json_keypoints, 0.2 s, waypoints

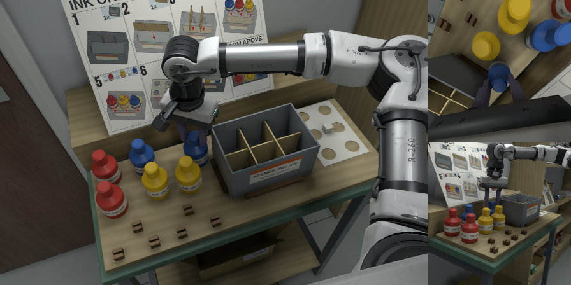R 688 181 106, 0 0 -100, 54 84 0, 37. Camera 199 205 716, 60 -9 -79, -20 -98 -5
{"arm": {"points": [687.6, 181.1, 225.9, 672.7, 157.5, 105.8, 703.0, 205.2, 105.9]}}

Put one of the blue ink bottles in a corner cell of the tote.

{"arm": {"points": [687.7, 181.1, 226.0, 682.7, 173.0, 106.0, 693.4, 189.9, 106.0]}}
